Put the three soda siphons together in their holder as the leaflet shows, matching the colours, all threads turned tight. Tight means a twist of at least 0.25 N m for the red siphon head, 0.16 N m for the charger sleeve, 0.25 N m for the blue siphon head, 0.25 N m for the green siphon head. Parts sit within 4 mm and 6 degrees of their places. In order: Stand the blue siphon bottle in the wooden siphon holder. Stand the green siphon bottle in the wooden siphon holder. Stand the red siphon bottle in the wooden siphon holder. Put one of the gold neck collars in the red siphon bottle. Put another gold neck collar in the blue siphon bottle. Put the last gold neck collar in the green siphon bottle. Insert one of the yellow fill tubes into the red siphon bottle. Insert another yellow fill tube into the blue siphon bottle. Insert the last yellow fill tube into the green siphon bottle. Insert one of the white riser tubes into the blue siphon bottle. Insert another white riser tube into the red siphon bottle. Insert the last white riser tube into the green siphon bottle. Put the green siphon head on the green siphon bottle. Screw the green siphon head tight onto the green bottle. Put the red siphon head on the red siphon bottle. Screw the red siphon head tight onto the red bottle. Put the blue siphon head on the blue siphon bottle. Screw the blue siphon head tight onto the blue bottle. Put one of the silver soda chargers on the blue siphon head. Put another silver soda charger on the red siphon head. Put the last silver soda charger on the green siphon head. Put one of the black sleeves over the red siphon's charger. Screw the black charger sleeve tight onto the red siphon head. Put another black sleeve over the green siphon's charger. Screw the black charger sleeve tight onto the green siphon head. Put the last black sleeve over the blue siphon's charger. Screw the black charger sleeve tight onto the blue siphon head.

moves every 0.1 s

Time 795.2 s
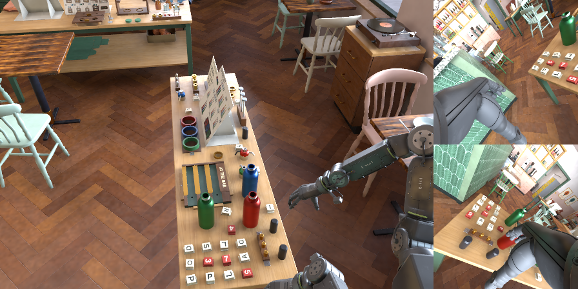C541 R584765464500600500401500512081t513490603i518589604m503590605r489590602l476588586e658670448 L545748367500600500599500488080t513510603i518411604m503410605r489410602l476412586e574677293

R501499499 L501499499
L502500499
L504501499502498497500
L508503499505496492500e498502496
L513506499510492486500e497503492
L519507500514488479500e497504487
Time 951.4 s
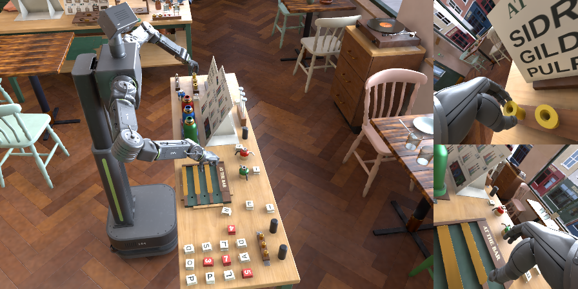C541 R490787541500600501580500560062t513502605i520577605m505577605r492534555l482533550e420707487 L461805786500600500434500425023t512482604i520445606m506446605r492466552l483467547e395713742

L499450497500501500500i499508498r500500498l500500498
L499447489500506500500t502486497i499509498r500500498l500500498
L499449478500512500500t502484496i498510497m500506498r500500498
L499457460500522500500r500500498l500500498
L499466444500531500500r500499498
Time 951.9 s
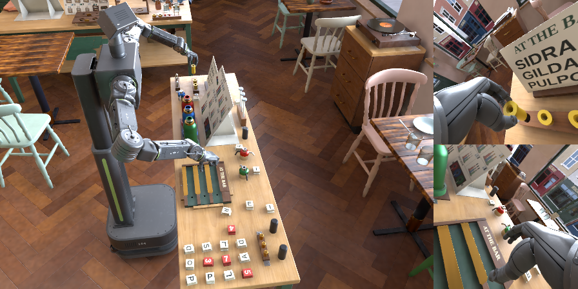C541 R490787541500600501580500560062t513502605i520577605m505577605r492534555l482533550e420707487 L461786778500600501424500435022t512481604i520446606m505446605r492466549l482467544e382706743

L498472433500537500500l500499499
L498475428499540500500
L498476426499541500500e474493496
L499476426499541500500r499499499l500499499e479496496
L499477426499542500500
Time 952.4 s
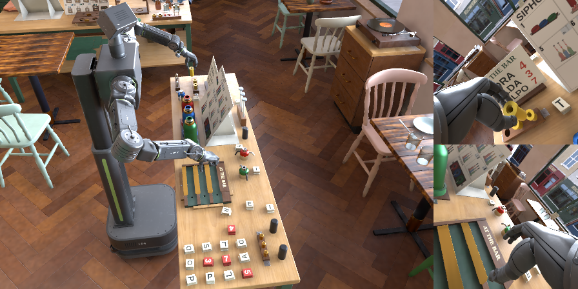C541 R490787541500600501580500560062t513502605i520577605m505577605r492534555l482533550e420707487 L460776751500600502402500482022t512481604i520446606m505446605r492465548l482465543e370702741

L498477425499542500500
L498477425499542500500
L499477425498542500500
L498477426498541500500
L498477426498541500500
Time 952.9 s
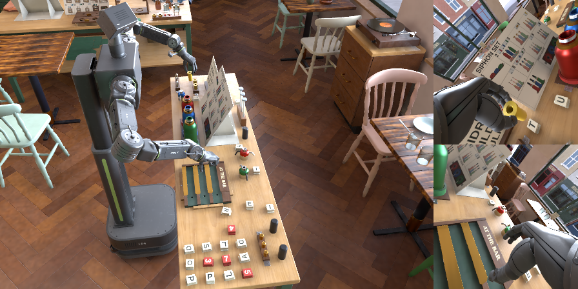C541 R490787541500600501580500560062t513502605i520577605m505577605r492534555l482533550e420707487 L459767722500600501407500537022t512481604i520446606m505446605r491465547l482465543e368701741

L498477426499541500500
L498477426499542500500
L498477426499542500500
L498477426499542500500
L498477426499541501500
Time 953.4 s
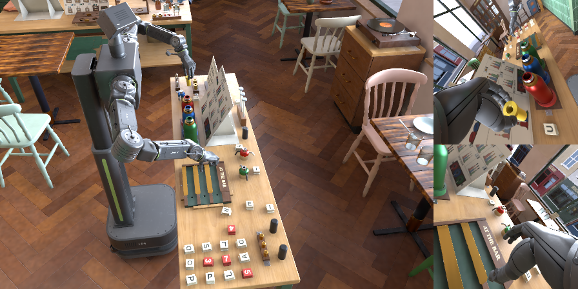C541 R490787541500600501580500560062t513502605i520577605m505577605r492534555l482533550e420707487 L459759693501600501441499581022t512481604i520446606m505446605r491465547l482465543e378702743

L498478426499541501500
L498483429499539501500e565505499
L498490436499536500500e565503494
L498504454499526500500
L498514473
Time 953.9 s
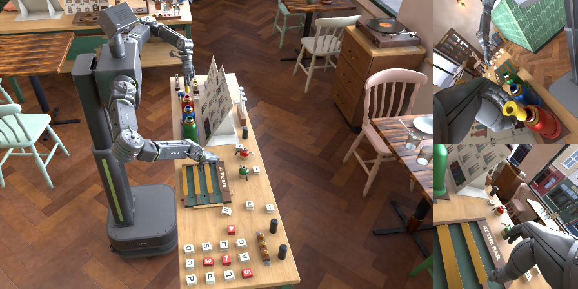C541 R490788540500600501580500560062t513502605i520577605m505577605r492534555l482533550e420707487 L459755669500600501485499599022t512481604i520446606m505446605r491465547l482465543e401705742

L498515488499507500500
hold
L498504499
hold
hold
hold
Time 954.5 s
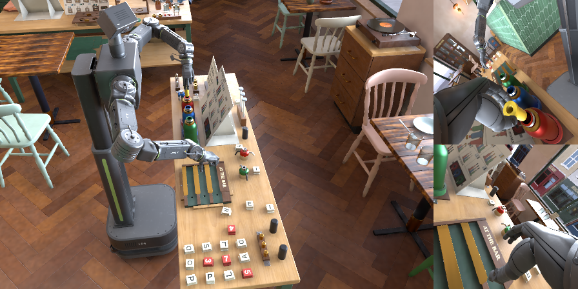C541 R490787541500600501580500560062t513502605i520577605m505577605r492534555l482533550e420707487 L458758667500600500488500599022t512481604i520446606m505446605r491465547l482465543e405706741

L500501501502500503500
L501501502503500505500
hold
L501501501
L500503500
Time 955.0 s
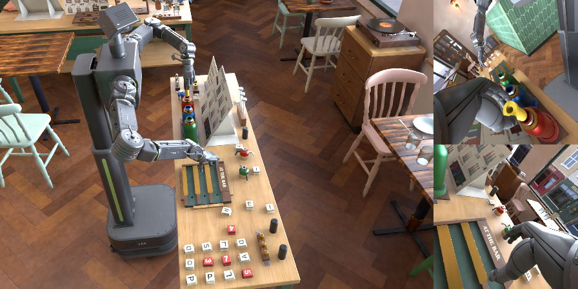C541 R490787541500600501580500560062t513502605i520577605m505577605r492534555l482533550e420707487 L459758668496600503489497599022t512481604i520446606m505446605r491465547l482465543e407706741

L499505500
L498507500
L499510501
L499516501
L499522500
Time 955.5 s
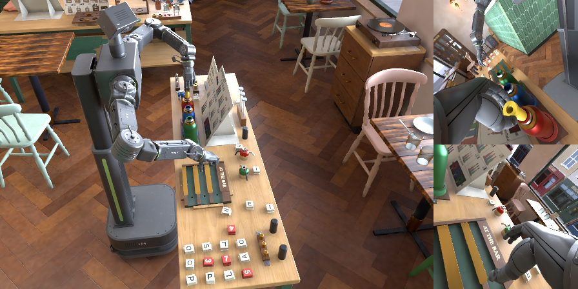C541 R490787541500600501580500560062t513502605i520577605m505577605r492534555l482533550e420707487 L459762668496600503488497599022t512481604i520446606m505446605r491465547l482465543e407707740

L498527500
L499529500
L498525500
L499519500500500500500
hold
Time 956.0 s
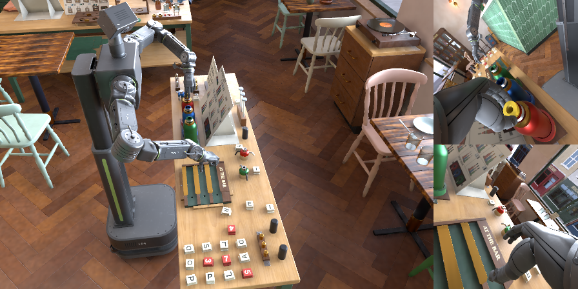C541 R490787541500600501580500560062t513502605i520577605m505577605r492534555l482533550e420707487 L459772668496600503489497599022t512481604i520446606m505446605r491465547l482465543e409710740

hold
L499502501
hold
hold
Lt501488497i499508498m500503499
Lt500496500i500503500m500501500
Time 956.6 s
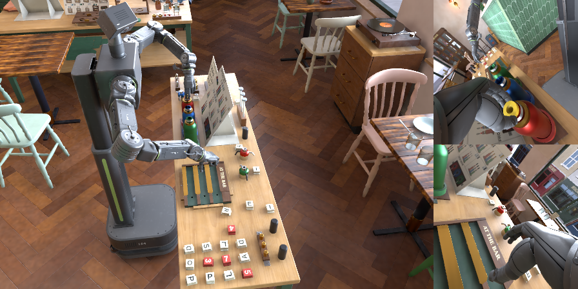C541 R490787540500600501580500560062t513502605i520577605m505577605r492534555l482533550e420707487 L459773668496600502488497599023t512482604i520446606m505447605r491465547l482465543e409711740

Lt500501500i500499500m500499500
Lt500501500i500499500m500499500
Lt500501499i500498499m500498500
Lt500501500i500497500m500497501
Lt500505500i499492500m500491501r500500501l500500501
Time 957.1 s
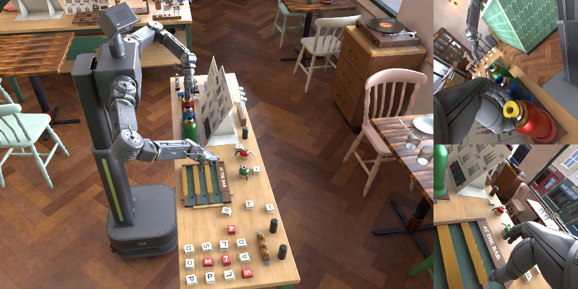C541 R490787541500600501580500560062t513502605i520577605m505577605r492534555l482533550e420707487 L459773668496600502488497599027t512484604i520443606m505446604r491465547l482465543e409711740

Lt500507500i499489500m500485502r500502503l501502502
Lt500504500m500484502r500501505l500502504
Lt501500500i500496499m500493500l500501503
L498497500m500500499r500500502
L498488501500499500500t500499500m500503500r500500502l500500501
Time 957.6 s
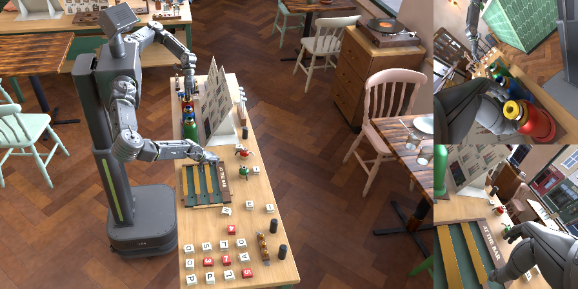C541 R490787541500600501580500560062t513502605i520577605m505577605r492534555l482533550e420707487 L459773668496600503488497599044t513489605i520433605m505431605r491466552l482467547e409711740

L499479504500497500500l500500501
L500475518500490500500r500500502l501500501
L500477533500481500500r500500502l501500501
L500488548500472499500l500500501
L501500558500467499500l500500501
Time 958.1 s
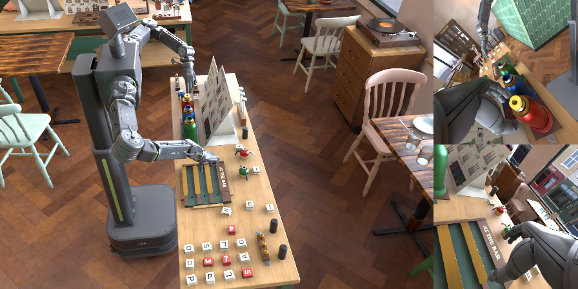C541 R490787540500600501580500560062t513502605i520577605m505577605r492534555l482533550e420707487 L459766676495600502472497596043t512488605i520433605m505433605r491466555l482467548e399707742

L501511563500464499500l500500501
L501518565500463499500
L501522565500462499500l501500501
L501524566501462499500
L501525566501462499500l500500501
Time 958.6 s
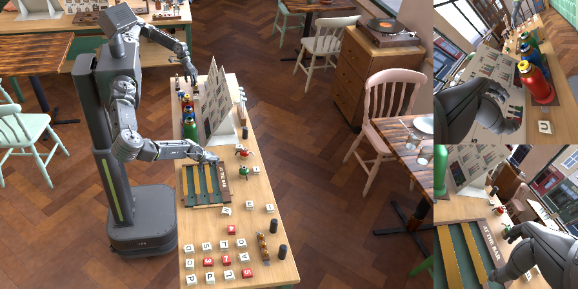C541 R490787541500600501580500560062t513502605i520577605m505577605r492534555l482533550e420707487 L461772701496600499429498570043t512488604i520433605m505434605r491466555l482467550e381704743

L500526566501462499500
L501526565501462498500e486499498
L501526565502462498500e490501498
Re500500500 L501526565502462499500
L501525565502462499500
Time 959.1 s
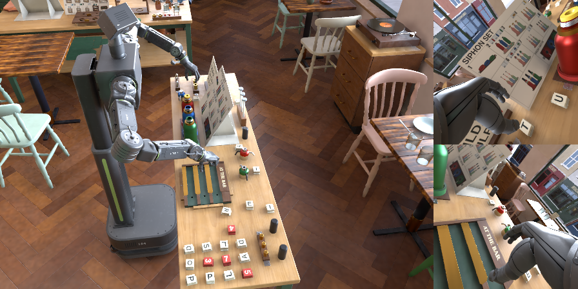C541 R490787541500600501580500560062t513502605i520577605m505577605r492534555l482533550e419708487 L462783727498600498403498525042t512488604i520433605m505434605r491466555l482467550e376703742

L501526565502462499500
L501526565502462499500
L501526564502462499500
L502525564502463499500
L502525562502464499500
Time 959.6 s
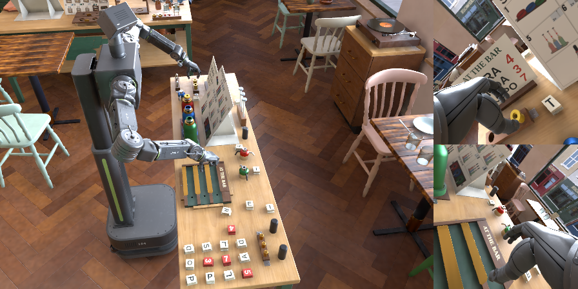C541 R490787541500600501580500560062t513502605i520577605m505577605r492534555l482533550e420707487 L462793752499600499403499474042t512488604i520433605m505434605r491466555l482467550e380705743

L502524558502466499500
L502522547502472499500
L502518535502479499500
L501511520502487499500
hold
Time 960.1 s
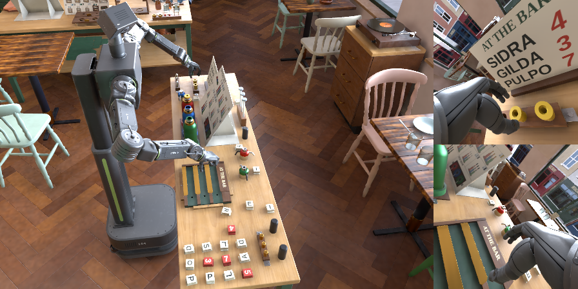C541 R490787541500600501580500560062t513502605i520577605m505577605r492534555l482533550e420707487 L463801770500600500419500442042t512488604i520433605m505434605r491466555l482467550e388710743

L501502503
hold
L500500500
hold
L499500499
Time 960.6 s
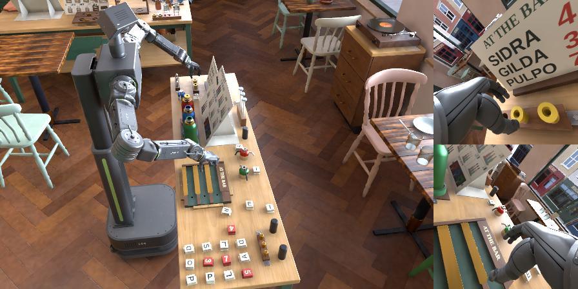C541 R490787541500600501580500560062t513502605i520577605m505577605r492534555l482533550e420707487 L464802771500600501420501440042t512488604i520433605m505434605r491466555l482467550e389710743

L498506500
L496512500499500501500
L496516500
L497516500
L498514500
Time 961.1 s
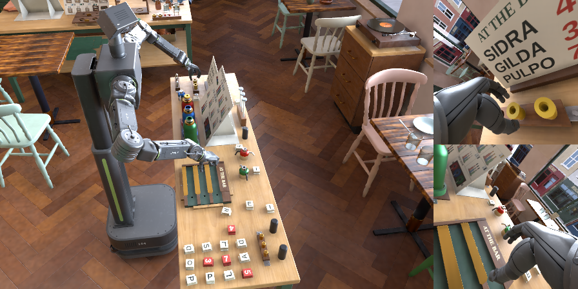C541 R490787541500600501580500560062t513502605i520577605m505577605r492534555l482533550e420707487 L463807771500600500420499440042t512488604i520433605m505434605r491466555l482467550e391712742

L499511499t500497500i500502500m500503500
L499507499t500495500i500505500m500505500
Lt500495500m500505500
Lt500495500i500504500m500505500
Lt500496500i500504500m500505500
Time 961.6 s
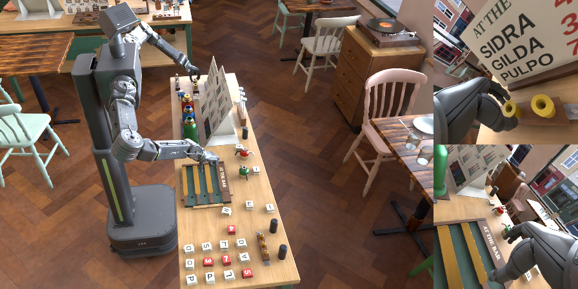C541 R490787541500600501580500560062t513502605i520577605m505577605r492534555l482533550e420707487 L463809771500600500420499440031t513483605i520438605m505440605r491466555l482467550e392714742

Lt500496500i500504500m500505500
Lt500496500i500504500m500505500
Lt500495500i500504500m500506500
Lt500501500i500504501m500500499
Lt500497499i501500500m500502499
Lt501490498i500502499m500505498r500500499l501500499
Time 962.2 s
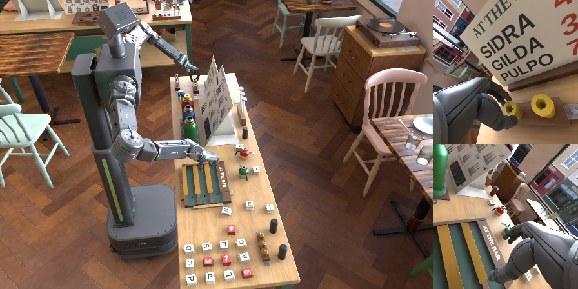C541 R490787541500600501580500560062t513502605i520577605m505577605r492534555l482533550e420707487 L463809771500600500420499440025t513481605i520443606m505444605r491466555l482467550e392714742

Lt501484496i499504498m500507498r500500497l501500498
L499497500i499505499
L499487500i499506499m500508498l501500498
L499474500i499507498m500508497r500500498l500500498
L499460500r500500498
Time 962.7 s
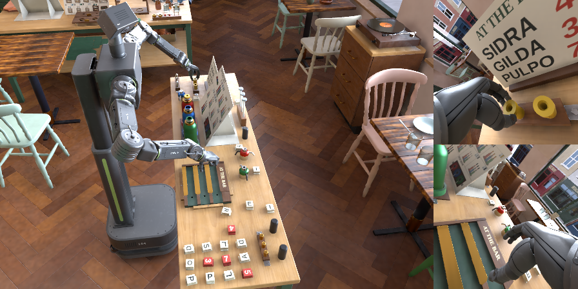C541 R490787541500600501580500560062t513502605i520577605m505577605r492534555l482533550e420707487 L463806771499600500420499440022t513478604i520442605m505444606r492466552l483467547e390712742

L499451498500501499500r500500498l500500498
L499447490500505500500t501486496r500500498
L499448479500511500500t501485496r500500498l500499498
L499455462500521500500r500499498
L500462447499530500500r500499498l500499498
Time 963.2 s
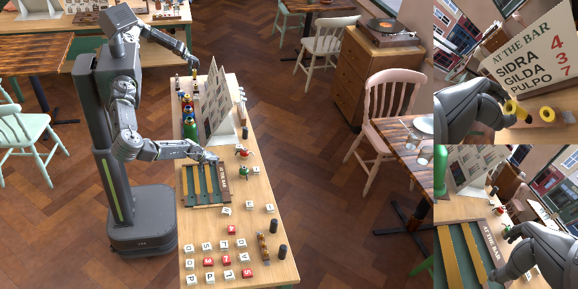C541 R490787541500600501580500560062t513502605i520577605m505577605r492534555l482533550e420707487 L463787766500600500415500448022t513479604i520443605m505445605r492466549l482466545e380704743

L499467436499536500500
L499470430499539500500
L499472428499541500500
L499472427499541500500e490495498
L499473427499541500500i499507498r500499499l500499499e494499499
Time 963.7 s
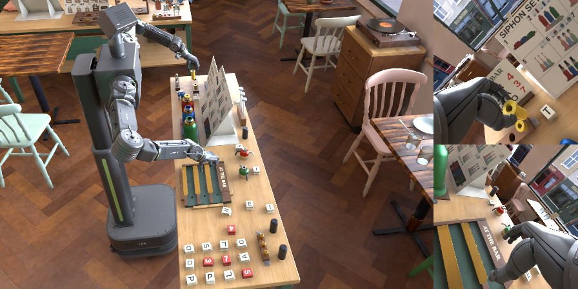C541 R490787541500600501580500560062t513502605i520577605m505577605r492534555l482533550e420707487 L462775740499600501400499496022t513479604i520443605m505445605r492465548l482466543e372699741

L499472428499541499500
L499472428499541500500
L499472427499541500500
L499472427499541500500
L499472427498541500500
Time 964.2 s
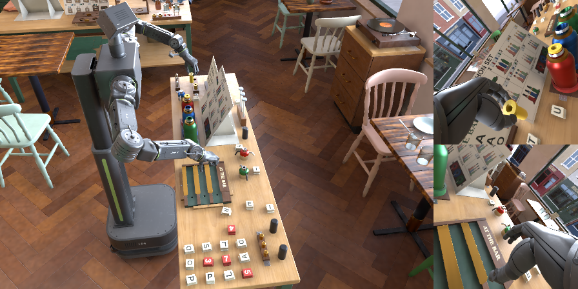C541 R490787541500600501580500560062t513502605i520577605m505577605r492534555l482533550e420707487 L462765712500600501413499549022t513479604i520443605m505445605r492465547l482465542e374700742

L499473427498541500500
L499473428499541500500
L499474428499541500500
L499476428499541500500
L499479427499541500500
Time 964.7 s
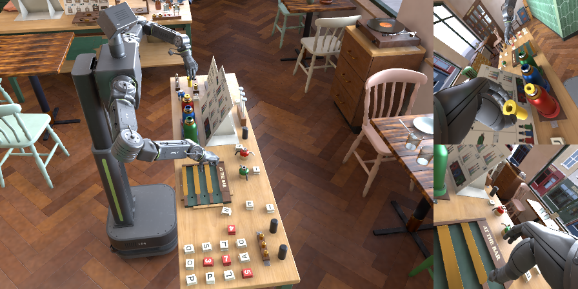C541 R490787541500600501580500560062t513502605i520577605m505577605r492534555l482533550e420707487 L462754684500600501451500587022t513479604i520443605m505445605r492465547l482465542e389704743

L499484427499541500500e572513490
L498490427499541500500e578512482
L498495428499541500500
L498503431500539500500
L498510437500536500500
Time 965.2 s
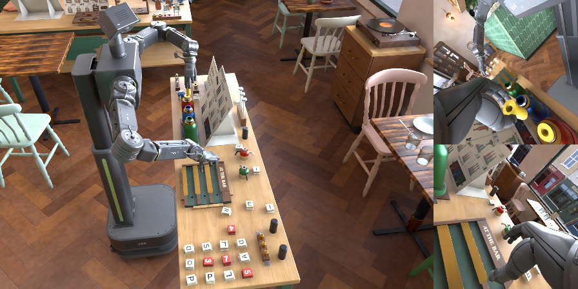C541 R490787541500600501580500560062t513502605i520577605m505577605r492534555l482533550e420707487 L462751656500600500505500600022t513479604i520443605m505445605r492465547l482465542e419710736

L498517453500527500500
L498521469499517500500
L498516485
hold
L498504499
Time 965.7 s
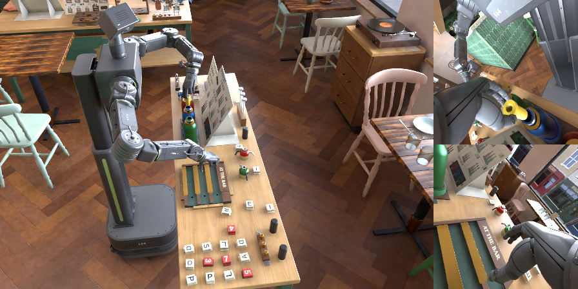C541 R490787540500600501580500560062t513502605i520577605m505577605r492534555l482533550e419707487 L462757643500600500529500596022t513479604i520443605m505445605r492465547l482465542e433715727

hold
hold
hold
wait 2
L498499502
hold
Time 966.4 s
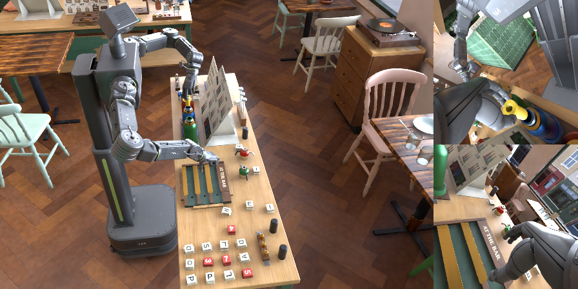C541 R490787540500600501580500560062t513502605i520577605m505577605r492534555l482533550e419707487 L462758643500600500529500596022t513479604i520443605m505445605r492465547l482465542e433715727

hold
hold
L499501502500500499500
L499503502
L499505502
L498507502499500499500
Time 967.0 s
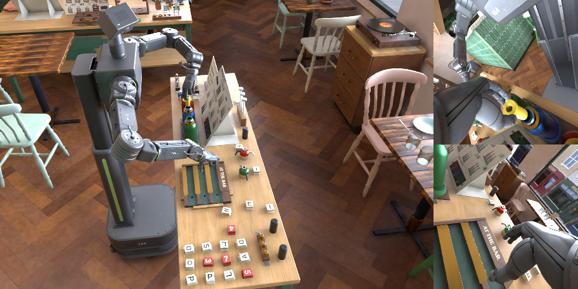C541 R490787540500600501580500560062t513502605i520577605m505577605r492534555l482533550e419707487 L462758643501600500529500596022t513479604i520443605m505445605r492465547l482465542e432716728

L498509501t502485496r500499500
L498511501
L499516501
L499522501
L499527500e500509497
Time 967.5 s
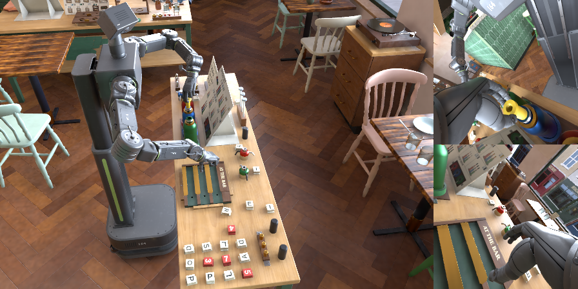C541 R490787540500600501580500560062t513502605i520577605m505577605r492534555l482533550e419707487 L462764643501600499529501596022t513479604i520443605m505445605r492464547l482465542e431718728

L499529500e500510497
L499525501e501508496
L498519501
L499511501
hold
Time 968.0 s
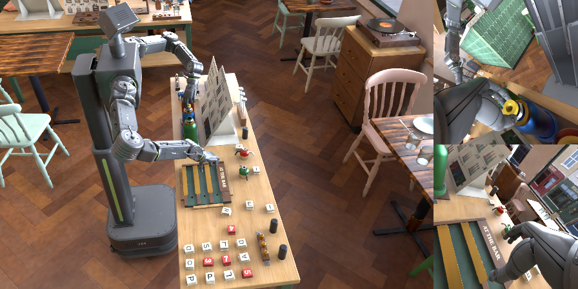C541 R490787540500600501580500560062t513502605i520577605m505577605r492534555l482533550e420707487 L462773643501600499529501596022t513479604i520443605m505445605r492464547l482465542e431721727

hold
hold
Lt500492498i500504499m500504499
Lt499500500i500500501m500500501
Lt500501500i500499500m500499500
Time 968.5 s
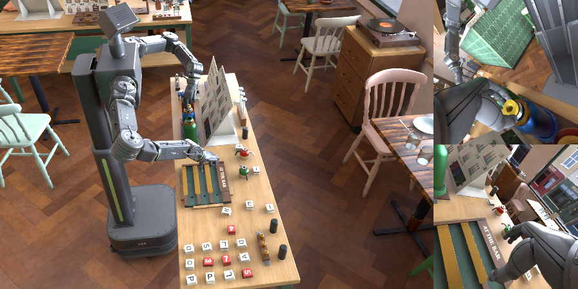C541 R490787540500600501580500560062t513502605i520577605m505577605r492534555l482533550e420707487 L462773643501600499529501596023t513480604i520442605m505445605r492464547l482465542e431721727

Lt500501500i500498500m500498500
Lt500502500i500498499m500497500
Lt500502500i500497500m500496501
Lt500507500i500492500m500488501r500501503l500501503
Li500494501m500487501l500501502
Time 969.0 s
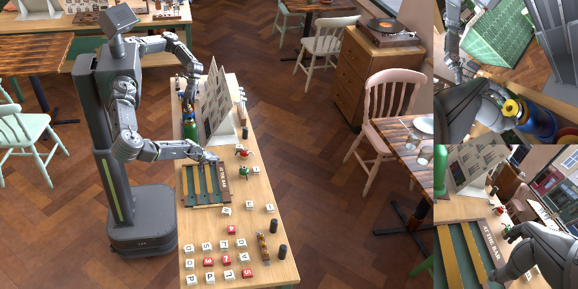C541 R490787540500600501580500560062t513502605i520577605m505577605r492534555l482533550e420707487 L462773644501600499529501596032t513484605i520438605m505440605r492464548l482465543e431721727

Lr500502506l501502505
Lm500498500r500500503l500500503
Lm500502500r500500503l500500503
hold
L498493501r500500502l500500501
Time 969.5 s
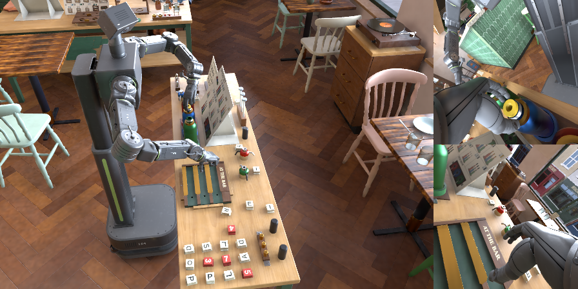C541 R490787540500600501580500560062t513502605i520577605m505577605r492534555l482533550e420707487 L462773643501600499529501596042t513488604i520434606m505433605r492465553l482466548e431722727

L498482502t499500500r500501502l501501502
L499475513500497500500
L500475531500492500500
L501481550500487500500
L500489564500483500500
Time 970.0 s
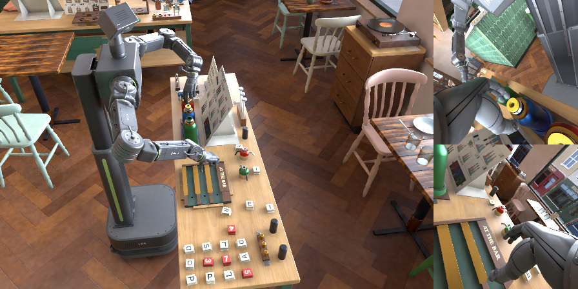C541 R490788540500600501580499560062t513502605i520577605m505577605r492534555l482533550e419707487 L462766651501600499523501597042t512488604i520434606m505433605r492466555l482467550e425717732

L500496571500482501500
L500502574501481501500
L501507575501480501500
L501512574501480500500
L501517573501480500500
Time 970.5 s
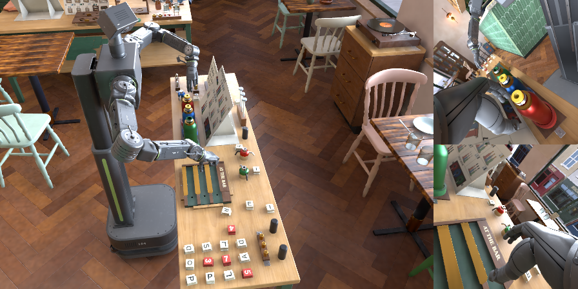C541 R490787541500600501580500560062t513502605i520577605m505577605r492534555l482533550e420707487 L463767679501600499497501600042t512488604i520434606m505433605r492466555l482467550e403712741

L501522572501481500500
L501526571501482500500
L501529570501482500500
L501531569501482500500
L500532568501482500500
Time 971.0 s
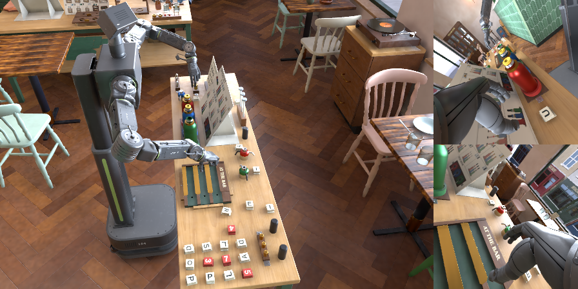C541 R490787541500600501580500560062t513502605i520577605m505577605r492534555l482533550e420707487 L464777707500600499472501596042t512488604i520434606m505433605r492466555l482467550e392709743

L500533568501482500500
L500533568501482500500
L500533568501482500500
L501533568501482500500e512510498
L501533566501482500500
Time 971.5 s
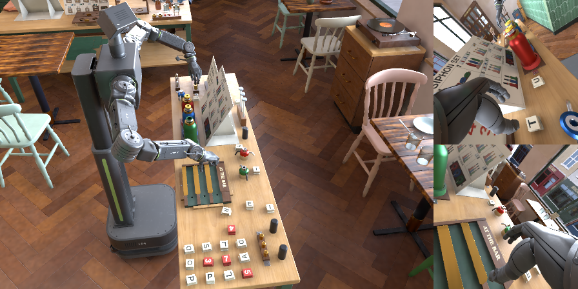C541 R490787541500600501580500560062t513502605i520577605m505577605r492534555l482533550e420707487 L465790734500600499449501586042t512488604i520434606m505433605r492466555l482467550e392712742

L502532564501483500500
L501529556502485500500
L501525543502488500500
L500518528502492500500
L500511514
